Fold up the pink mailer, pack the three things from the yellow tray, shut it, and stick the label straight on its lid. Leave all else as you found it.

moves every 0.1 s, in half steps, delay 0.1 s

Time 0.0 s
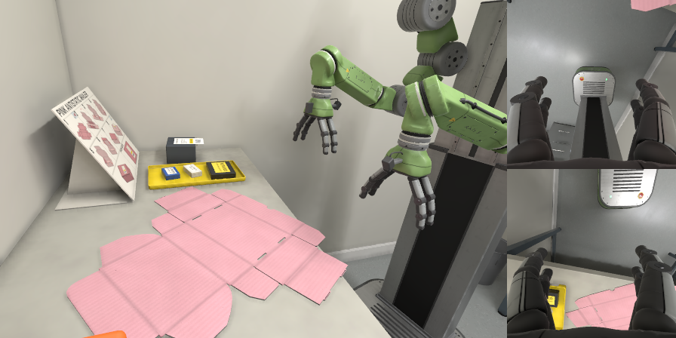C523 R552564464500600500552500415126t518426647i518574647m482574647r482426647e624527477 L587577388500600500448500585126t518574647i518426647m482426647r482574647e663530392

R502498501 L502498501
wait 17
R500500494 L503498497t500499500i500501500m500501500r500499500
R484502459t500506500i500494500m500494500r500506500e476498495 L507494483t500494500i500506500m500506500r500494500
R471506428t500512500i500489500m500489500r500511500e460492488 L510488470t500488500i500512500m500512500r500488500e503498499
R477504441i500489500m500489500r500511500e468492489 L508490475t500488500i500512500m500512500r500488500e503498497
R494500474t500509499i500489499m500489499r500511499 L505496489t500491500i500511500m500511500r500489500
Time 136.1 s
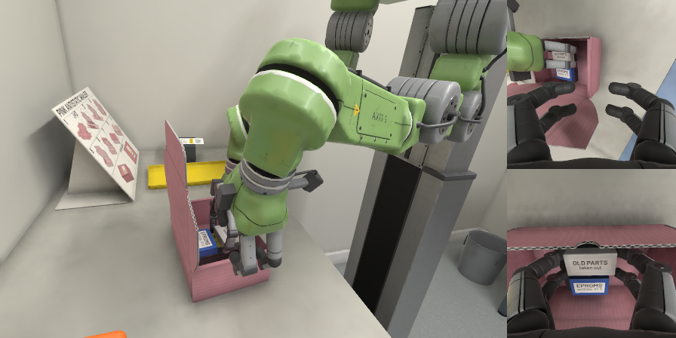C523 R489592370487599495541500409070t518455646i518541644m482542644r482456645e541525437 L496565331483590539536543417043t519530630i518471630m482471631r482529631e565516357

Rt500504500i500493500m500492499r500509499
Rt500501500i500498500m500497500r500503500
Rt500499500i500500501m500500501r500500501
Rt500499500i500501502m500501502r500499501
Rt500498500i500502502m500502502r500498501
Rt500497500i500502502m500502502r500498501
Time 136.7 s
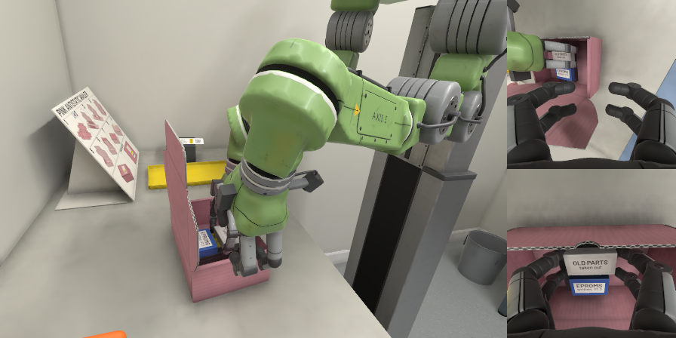C523 R489592370487599495541500409074t518454646i518544646m482544646r482454646e541525437 L496565331483590539536543417043t519530630i518471630m482471631r482529631e565516357

Rt500494500i500506501m500506501r500495500
Rt500492500i500507500m500507500r500494500
Rt500493500i500506500m500506500
Rt500495500
Ri500502500r500499500
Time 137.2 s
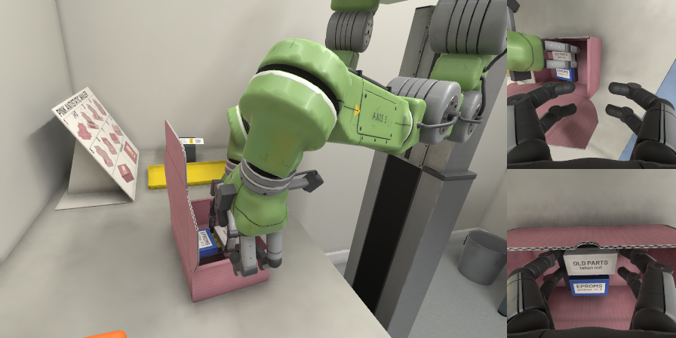C523 R489593370487599495541500409090t518445646i518551647m482551646r482448647e541525437 L496565331483590539536543417043t519530630i518471630m482471631r482529631e565516357

Rt500501500
R502496502t500503500
R502482502
R502466502t500502500
R504452502
R508444505t500501500
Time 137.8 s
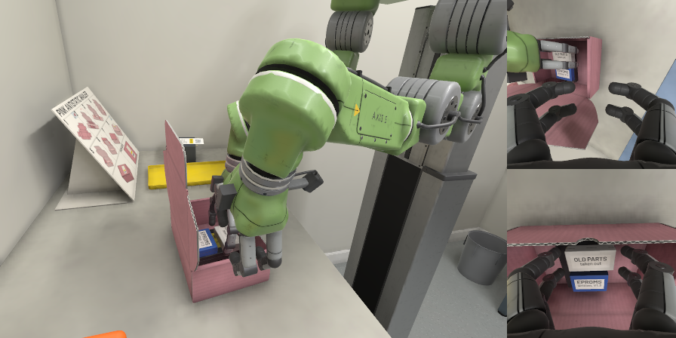C523 R489588370487599494541500409089t518447646i518552647m482552647r482448647e542523437 L496565331483590539536543417043t519530630i518471630m482471631r482529631e565516357

R513440507
R515442510
R509462507
hold
hold
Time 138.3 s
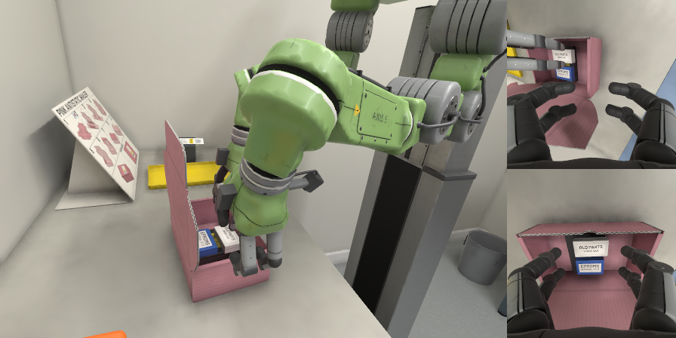C523 R492576371487599494541500409088t518448646i518552647m482552647r482448647e543519438 L496564331483590539536543417043t519530630i518471630m482471631r482529631e565516357

Re498524498
hold
hold
R504498502
R504496504500502500500t500503500i500498500m500497500r500503500 L502498504500498500500
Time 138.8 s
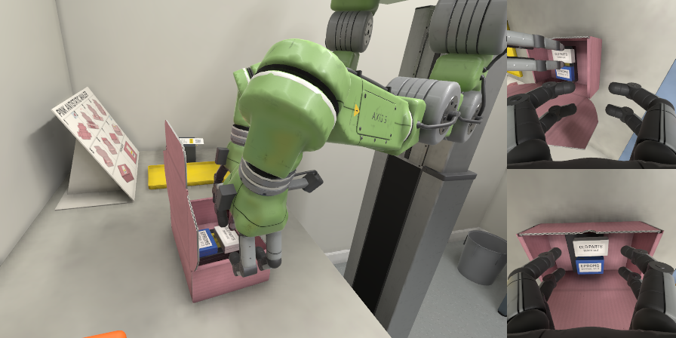C523 R491576371487599494541500409088t518448646i518552647m482552647r482448647e543521438 L496565331483590539536543417043t519530630i518471630m482471631r482529631e565516357

R499488510496508496500t500508500i500492499m500491499r500509500 L504500504502492496500
R496480516495514489500t500512495i500488495m500488494r500512495 L503504506505486492500
R494472521494522483500t500510494i500488491m500487490r500512491 L503506508507480491500
R493466525492526479500t500507493i500487485m500487485r500512485 L503508510509476489500
R493462529492528479500t500506492i500489488m500490489r500511488 L505508511509474487500
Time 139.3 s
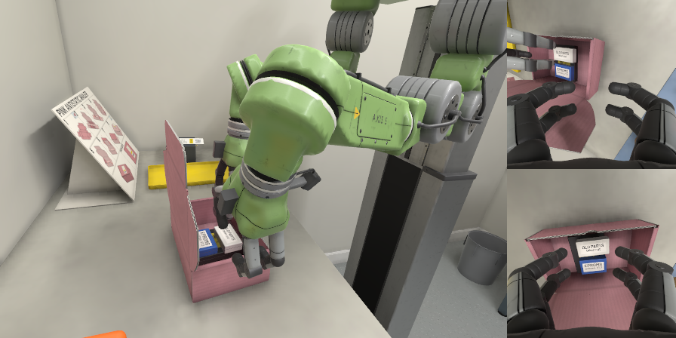C523 R491572374495600492529494405062t518460642i518538641m482538640r482461641e540517440 L497566332484590541548544424043t519530630i518471630m482471631r482529631e565515357

R493462529492530479500t500510489i500496493m500496493r500504493 L505508511510472485500
R493462529492530477500t500508492i500500499m500501500r500500499 L505508511510472485500
R493462529492530477500t500507500i500493497m500493497r500508497 L505508511509472487500
R493462529492528477500t500494505i500499499m500498500r500501499 L503508510509472487500
R493462529492528479500t500497500i500499499r500502499 L503510512512472485500
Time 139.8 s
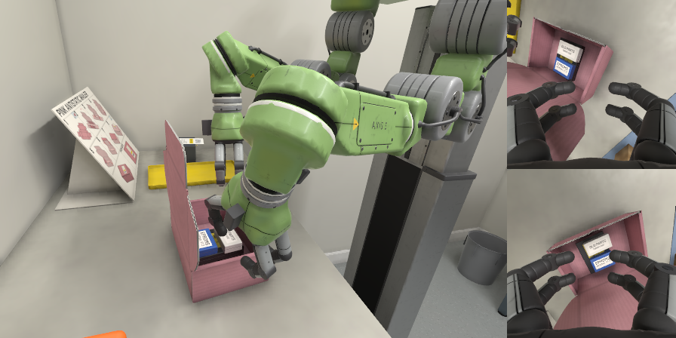C523 R489562381511598483501483401042t518471633i518529630m482529630r482471631e536510446 L497568334484588545570542443043t519530630i518471630m482471631r482529631e566514357

R493460525490530479500t500503496i500493498m500493498r500507498 L505508511512472485500
R492460519490530477500t500514492i500483493m500483493r500517493 L505508511509472487500
R489454509492530477500t500501498i500499500m500500499r500501500 L505508511509472487500
R486450501492528479500t500498499i500507502m500507502r500493502 L505510513510472485500
R484448494492528479500t500494501 L503510510510472485500
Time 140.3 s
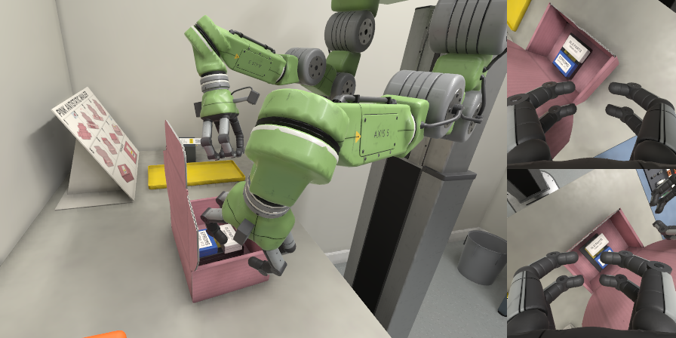C523 R487551384524593471471478407030t518474630i518520627m482520627r482480627e532502449 L498571336483585549587536467043t519530630i518471630m482471631r482529631e566513357

R485450490492528477500 L505510511509472487500
R485448488490530477500m500503501 L505508511511472487500
R485446490490530479500 L505508513512472485500
R485446490492530479500 L505508513510472485500
R485448488492528479500 L505510511509472487500
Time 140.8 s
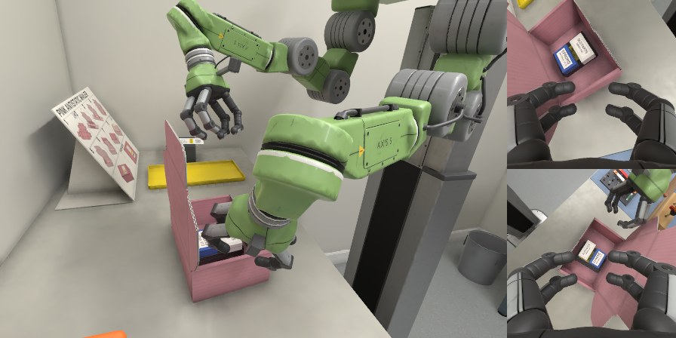C523 R482537381532584457443480420043t518470630i518529630m482529631r482471630e526497450 L499574339482583553597525494043t519530630i518471630m482471631r482529631e568513358

R481452484490528479500 L505510511509472487500
R478458478490530479500 L505508511509472487500
R471468465490530479500 L505508511510472485500
R467478452490530479500 L505508511512472485500
R463488444490530479500 L505510511511474487500
